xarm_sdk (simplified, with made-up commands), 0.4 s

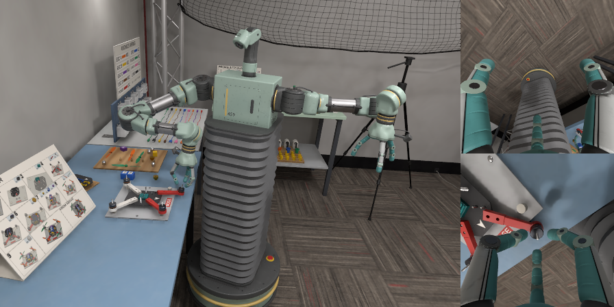R 301 -182 64, 12 -10 -99, -58 80 -15, 38, tips 0 -27 147, 24 14 146, -24 13 146. L 204 579 304, 0 0 -100, 99 15 0, 142, tips 0 82 147, 71 -41 147, -71 -41 147. Base. Camera 1488 427 810, -87 -29 -41, -34 94 6
right.set_servo_cartesian([300.5, -182.1, 63.8, -171.5, 2.0, -143.9])
right.set_gripper_position(229)
right.move_thumb(0.0, -26.8, 146.5)
right.move_index(23.8, 13.9, 146.3)
right.move_middle(-23.7, 13.1, 146.3)
left.set_servo_cartesian([204.3, 579.3, 303.8, 179.9, 0.0, 98.7])
left.set_gripper_position(850)
left.move_thumb(0.0, 82.0, 146.6)
left.move_index(71.1, -41.0, 146.5)
left.move_middle(-71.1, -41.0, 146.5)
base.move(0.0, 0.0, 0.0)

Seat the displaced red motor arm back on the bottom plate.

right.set_servo_cartesian([304.9, -185.8, 35.1, -171.5, 1.8, -143.8])
right.set_gripper_position(230)
right.move_thumb(0.0, -27.1, 146.5)
right.move_index(24.0, 14.0, 146.3)
right.move_middle(-24.1, 13.8, 146.2)
left.set_servo_cartesian([204.3, 579.1, 303.9, 179.9, 0.0, 98.7])
